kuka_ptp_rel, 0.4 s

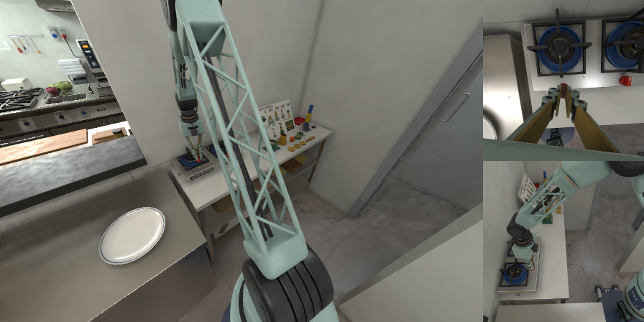R joints 24 39 99 -1 42 2, 746 -328 158, -1 -1 -100, -43 -90 1, 10. Torso joints 177. Base. Camera 34 142 758, 48 -62 -62, -79 -62 0

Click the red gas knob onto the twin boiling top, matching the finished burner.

PTP_REL {A1 -0.36, A2 2.51, A3 1.00, A4 -0.12, A5 -3.58, A6 -8.88}
GRIP(0.0)
